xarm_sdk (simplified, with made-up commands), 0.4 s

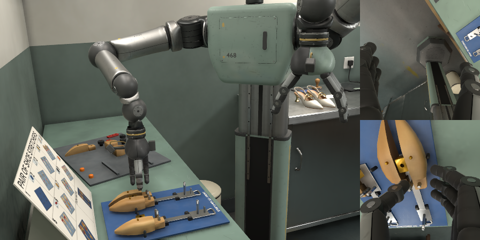R 482 -244 923, 10 6 -99, -82 -56 -12, 32, tips 0 -26 145, 23 25 147, 0 24 147, -23 25 147. L 498 256 1208, 0 0 -100, 0 -100 0, 126, tips 0 76 145, 23 -74 147, 0 -74 147, -23 -74 147. Base. Camera 1325 354 1429, -85 -45 -29, -45 89 -4
right.set_servo_cartesian([482.4, -244.1, 923.2, -173.3, -0.3, -55.9])
right.set_gripper_position(219)
right.move_thumb(0.0, -26.0, 144.9)
right.move_index(23.0, 24.9, 147.3)
right.move_middle(0.0, 24.2, 146.5)
right.move_ring(-23.0, 24.8, 146.9)
left.set_servo_cartesian([498.1, 255.7, 1207.5, 180.0, 0.1, 0.0])
left.set_gripper_position(850)
left.move_thumb(0.0, 75.7, 144.9)
left.move_index(23.0, -74.0, 146.6)
left.move_middle(0.0, -74.0, 146.6)
left.move_ring(-23.0, -74.0, 146.6)
base.move(0.0, 0.0, 0.0)

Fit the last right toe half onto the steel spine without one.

right.set_servo_cartesian([450.6, -298.2, 950.1, -173.4, -0.2, -54.0])
right.set_gripper_position(247)
right.move_thumb(0.0, -27.8, 144.9)
right.move_index(23.0, 26.9, 146.3)
right.move_middle(0.0, 25.7, 146.5)
right.move_ring(-23.0, 26.4, 146.9)
left.set_servo_cartesian([498.3, 255.7, 1207.3, 180.0, 0.1, 0.0])
base.move(0.1, 0.1, 0.0)
